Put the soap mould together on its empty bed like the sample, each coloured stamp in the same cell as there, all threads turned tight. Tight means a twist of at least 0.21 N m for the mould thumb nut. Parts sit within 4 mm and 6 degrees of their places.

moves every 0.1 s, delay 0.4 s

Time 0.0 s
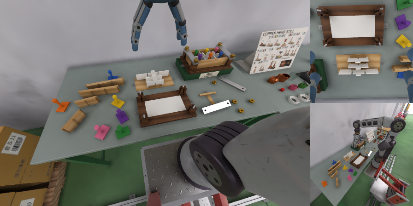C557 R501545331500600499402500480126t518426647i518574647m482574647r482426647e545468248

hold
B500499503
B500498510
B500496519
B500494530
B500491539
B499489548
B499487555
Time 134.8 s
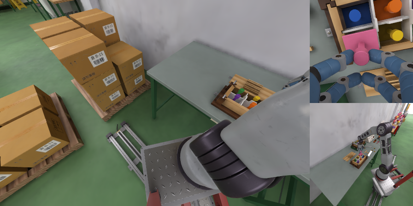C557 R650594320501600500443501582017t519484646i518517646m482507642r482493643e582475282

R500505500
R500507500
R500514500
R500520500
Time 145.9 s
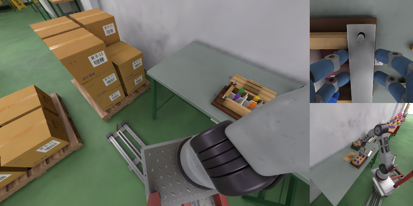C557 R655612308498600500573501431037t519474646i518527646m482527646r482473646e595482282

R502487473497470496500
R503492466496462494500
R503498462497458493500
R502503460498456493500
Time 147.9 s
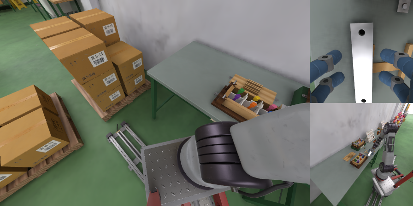C557 R659621265518596519560474576054t519465646i518535646m482534646r482465646e597480256

R504513504
R505516505t500505500i500495500
R504515504t500505500i500495500m500496500r500505500
R502509503t500505500i500495500m500496500
Rt500504500i500495500m500496500r500504500
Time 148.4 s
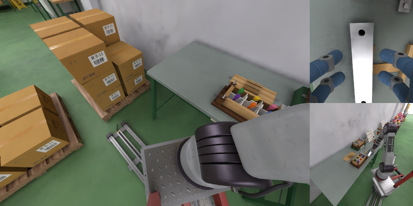C557 R660623266518596519560474576050t519468646i518533646m482532646r482467646e598481256

Rt500504500i500496500m500496500r500504500
Rt500500501i500496500m500496500r500504500
Rt500498501i500501500m500496500r500499500
Ri500501500m500496500
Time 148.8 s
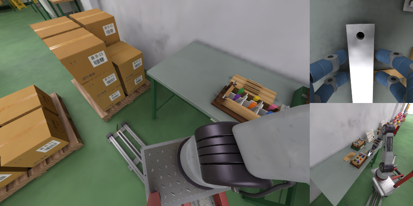C557 R661627267518597519560474576037t519474646i518527646m482528646r482473646e603484257

Rm500496501
Rt500501500i500495499m500498499r500504499
Rt500507498i500487497m500491497r500513497
R500495501t500512496i500480494m500484494r500521494
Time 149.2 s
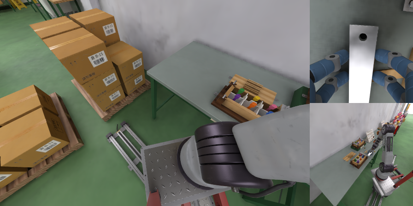C557 R661627267518597519560474576036t519476646i518527647m482523646r482472647e603484257

R500486501500499500500t500514495i500480493m500482493r500522493
R496472505499497500500t500513496
R492462510499494501500r500520494
R484459519498488502500
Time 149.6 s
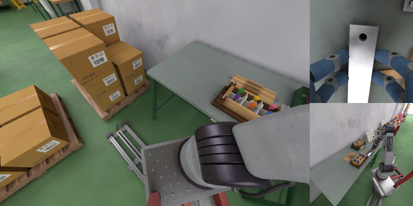C557 R661627267518597519560474576033t519477646i518525646m482522646r482473646e603484257

R478460528497483502500
R471465536496479503500
R468472540495476503500
R466479543494474502500
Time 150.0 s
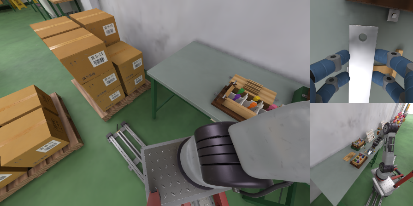C557 R657613272515597519552476582031t519478646i518524646m482521646r482475646e590476259

R465484545494474502500
R464488546494473502500
R463492546494473501500
R463495546494473500500
